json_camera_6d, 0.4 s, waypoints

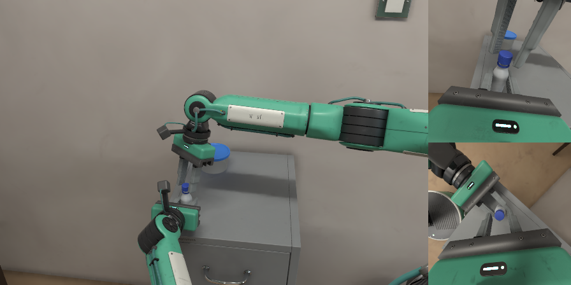R -70 107 993, -19 93 31, -67 -36 65, 35. L -71 156 1027, 23 -22 95, 97 11 -21, 29. Camera 673, 0 -88 -48
{"right": {"position": [-0.070, 0.107, 0.993], "rotation": [-0.714, 0.088, -0.694, -0.674, -0.356, 0.648], "gripper": 0.035}, "left": {"position": [-0.071, 0.156, 1.027], "rotation": [0.056, -0.969, -0.242, 0.972, 0.109, -0.209], "gripper": 0.029}}

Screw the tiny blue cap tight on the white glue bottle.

{"right": {"position": [-0.073, 0.107, 0.994], "rotation": [-0.457, 0.190, -0.869, -0.882, -0.227, 0.414], "gripper": 0.000}, "left": {"position": [-0.071, 0.156, 1.028], "rotation": [0.058, -0.969, -0.241, 0.972, 0.110, -0.208], "gripper": 0.000}}
